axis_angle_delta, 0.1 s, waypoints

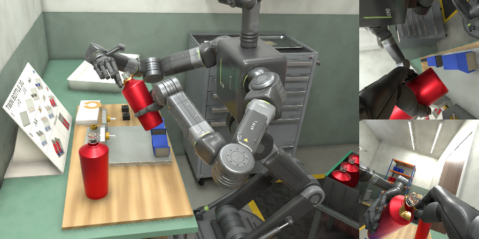R 488 14 286, -38 69 -62, 8 69 72, 0, tips 14 41 125, 16 53 126, 6 44 68, -10 41 61, -21 40 55. L 403 54 196, 62 -47 -62, 65 76 8, 70, tips 16 0 125, 21 -85 126, 4 -85 126, -12 -86 122, -27 -88 109. Base. Camera 554 1194 762, -21 -86 -46, -98 21 5

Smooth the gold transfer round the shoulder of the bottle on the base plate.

right position: -0.3 0.3 0.5; rotation: -0.56 -0.82 -0.12 5.8; thumb: 0.1 0.6 -0.2; index: 0.1 -0.5 -0.2; middle: 0.0 0.0 0.0; ring: 0.0 0.0 0.0; little: 0.0 0.0 0.0
left position: 0.5 -0.4 -0.5; rotation: -0.71 -0.71 0.00 7.5; gripper: 5.5; thumb: -0.2 -5.5 -1.0; index: 0.0 3.0 -0.5; middle: 0.0 1.7 -0.4; ring: 0.1 0.9 -0.1; little: 0.1 0.2 0.1
base: 0.0 0.0 0.0
